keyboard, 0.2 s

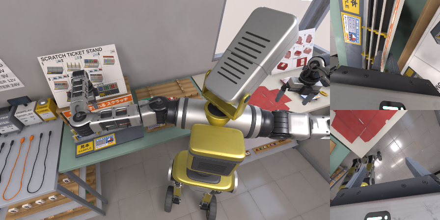R 592 575 550, 0 100 0, 98 0 -20, 110. L -430 681 648, 0 100 1, -33 -1 94, 18. Base. Camera 852, -2 75 66, 100 3 0

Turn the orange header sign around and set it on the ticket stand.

-
